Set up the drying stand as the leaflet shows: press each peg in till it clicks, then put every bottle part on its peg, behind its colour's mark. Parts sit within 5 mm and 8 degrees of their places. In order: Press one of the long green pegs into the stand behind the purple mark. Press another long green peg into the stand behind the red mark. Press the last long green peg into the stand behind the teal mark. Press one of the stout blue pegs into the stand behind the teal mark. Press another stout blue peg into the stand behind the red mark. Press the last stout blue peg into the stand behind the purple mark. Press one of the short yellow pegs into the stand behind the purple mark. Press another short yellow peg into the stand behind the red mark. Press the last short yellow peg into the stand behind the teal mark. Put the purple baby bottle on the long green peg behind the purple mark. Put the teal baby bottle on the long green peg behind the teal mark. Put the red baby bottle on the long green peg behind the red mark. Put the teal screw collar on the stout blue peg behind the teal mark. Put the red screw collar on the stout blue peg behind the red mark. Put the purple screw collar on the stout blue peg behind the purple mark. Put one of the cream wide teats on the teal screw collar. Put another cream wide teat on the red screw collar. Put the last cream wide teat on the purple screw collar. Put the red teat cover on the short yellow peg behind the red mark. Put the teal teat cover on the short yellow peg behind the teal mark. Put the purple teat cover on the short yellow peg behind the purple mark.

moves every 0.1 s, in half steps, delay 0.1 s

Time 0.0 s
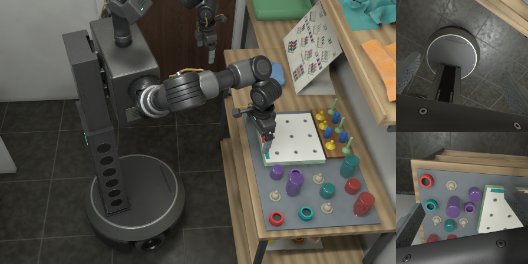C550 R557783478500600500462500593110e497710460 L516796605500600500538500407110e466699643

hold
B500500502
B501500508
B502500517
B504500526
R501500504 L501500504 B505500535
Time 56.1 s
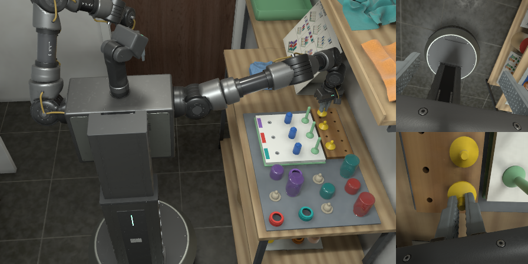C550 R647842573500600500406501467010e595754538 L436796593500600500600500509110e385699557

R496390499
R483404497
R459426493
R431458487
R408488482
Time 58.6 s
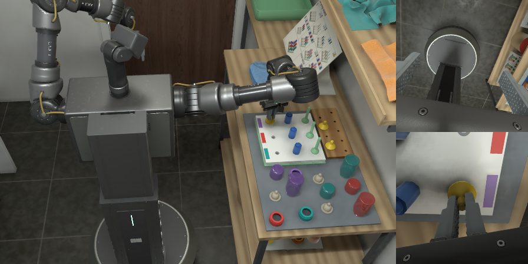C550 R588849562500600500406500467010e594749510 L436796593500600500600500509110e385699557

R500526500
R500524500
hold
R500506500
R500498500
R500496500
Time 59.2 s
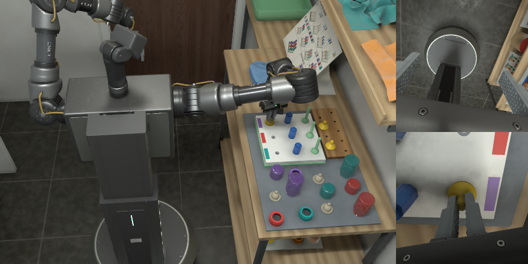C550 R588851562500600501406501467010e595750510 L436796593500600500600500509110e385699557

hold
hold
hold
hold
R500496500500500500520
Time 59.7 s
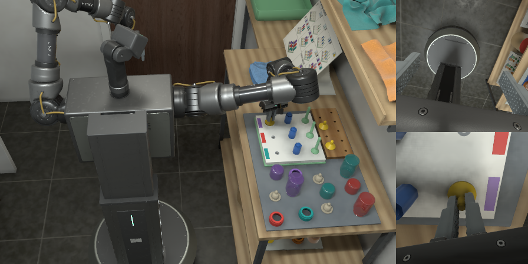C550 R588851562500600500406500467010e595750510 L436796593500600500600500509110e385699557

hold
hold
hold
R500482500
R500450500
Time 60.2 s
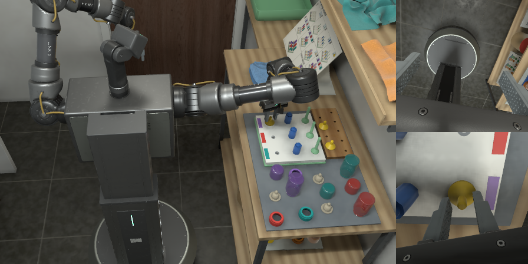C550 R588851562500600500406500467030e595750510 L436796593500600500600500509110e385699557

R510424499
R531416497
R561428496
R591450497
R609474496
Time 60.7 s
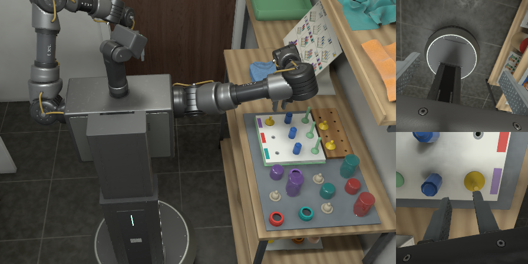C550 R597833562500600500406500467030e591741505 L436796593500600500600500509110e385699557

R617488496
R617494496
R616496494
R619498494
R619504494
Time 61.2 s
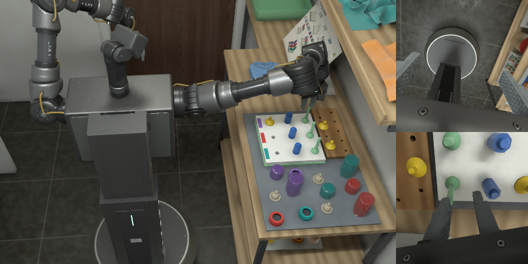C550 R626830561499600500406500467030e591741511 L436796593500600500600500509110e385699557

R609522496
R591548497
R561570499
R530584499499500499500
R508570497
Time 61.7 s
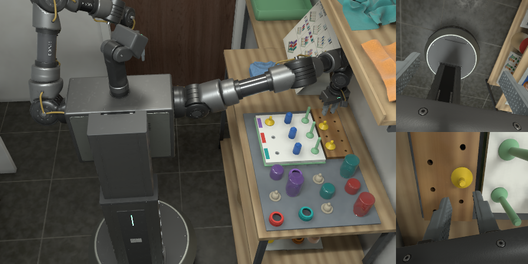C550 R649840561499600500406499467030e595751528 L436796593500600500600500509110e385699557

R500538497
hold
hold
hold
hold
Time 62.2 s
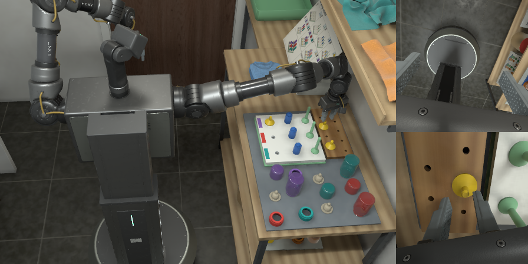C550 R649847560500600500406500467030e597758529 L436796593500600500600500509110e385699557

R494518497
R492532494
R492536494
R497530497
R497518500
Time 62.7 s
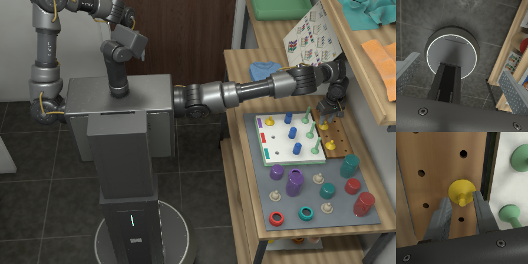C550 R648852559500600500406500467030e598760527 L436796593500600500600500509110e385699557

hold
R500500500
hold
hold
R500500500500500500470
hold
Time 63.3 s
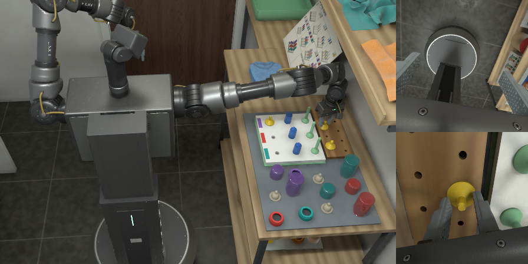C550 R648854559500600500406500467030e598761527 L436796593500600500600500509110e385699557

hold
hold
hold
hold
R500484500
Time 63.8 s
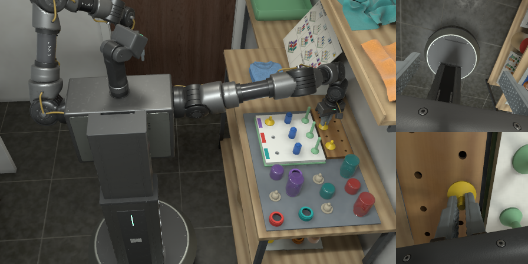C550 R648854559500600500406500467010e598761527 L436796593500600500600500509110e385699557

R500458500
R500424500
R497400500
R492390497
R483396494
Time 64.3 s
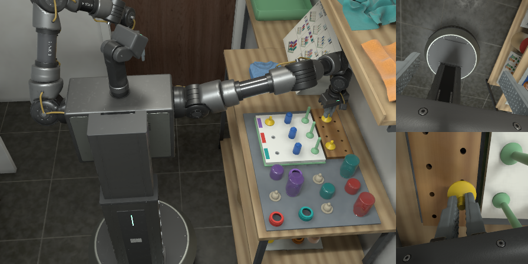C550 R648838559500600500406500467010e596753527 L436796593500600500600500509110e385699557

R459422487
R429454477
R404486469
R392508463
R391520465e482490411
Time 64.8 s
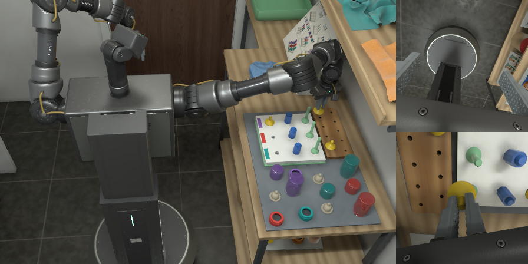C550 R632824554501600500406501467010e591740513 L436796593500600500600500509110e385699557

R390526466e480492424
R388528468
R388528468
R392536466
R401548469
